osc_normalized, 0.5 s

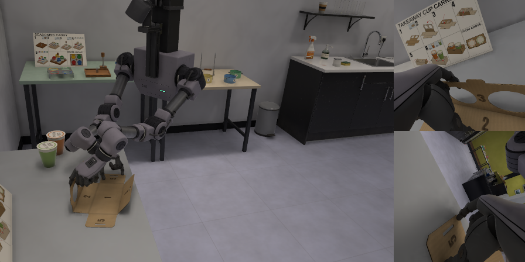R 535 115 18, 18 39 -90, -85 53 6, 49, tips 13 3 125, 25 91 126, 5 44 74, -11 40 66, -27 37 60. L 730 146 88, -4 -20 -98, -95 31 -3, 53, tips 15 0 124, 25 -93 126, 5 -43 74, -11 -40 66, -27 -38 59. Base. Camera 1489 1018 855, -81 -42 -42, -50 86 9

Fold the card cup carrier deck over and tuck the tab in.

[-0.001, -0.002, -0.004, 0.000, 0.000, 0.000, -0.07, 0.014, -0.008, 0.001, 0.000, 0.000, 0.000, 0.000, 0.000, 0.000, 0.000, 0.000, 0.000, 0.000, 0.000, 0.000, -0.238, 0.367, 0.034, 0.003, 0.024, 0.000, -0.09, 0.000, 0.000, 0.000, 0.000, 0.000, 0.000, 0.000, 0.000, 0.000, 0.000, 0.000, 0.000, 0.000, 0.000, 0.000, 0.000, 0.000, 0.000]
